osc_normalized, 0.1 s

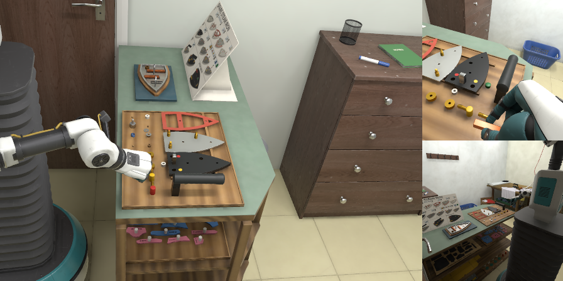R 439 -355 113, 2 47 -88, 100 -5 0, 0, tips 15 36 125, 16 57 126, 6 45 66, -10 42 58, -22 41 53. Base. Camera 322 -1294 979, 26 75 -61, 96 -23 13

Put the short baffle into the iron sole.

[0.041, -0.006, 0.009, -0.001, 0.000, 0.099, 0.99, 0.000, 0.010, -0.003, 0.003, -0.010, -0.003, 0.000, 0.000, 0.000, 0.002, 0.005, -0.008, -0.003, 0.000, -0.006, 0.000, 0.000, 0.000]
